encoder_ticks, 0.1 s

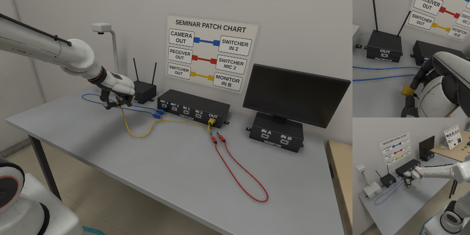R joints -12 -19 135 -28 27 44, 527 99 70, 13 22 -97, 95 -31 5, 5, tips 25 48 154, 25 86 156, 9 64 89, -14 61 80, -31 60 73. Torso joints 271. Base. Camera 40 -487 467, 73 45 -51, 56 -83 6
1916,1835,3587,1732,2353,2545,5,25,48,154,25,86,156,9,64,89,-14,61,80,-31,60,73,271,0,0,2048

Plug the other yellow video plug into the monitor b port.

1994,1811,3596,1697,2378,2570,0,26,56,152,26,77,152,9,64,89,-14,61,80,-30,60,72,271,0,0,2048
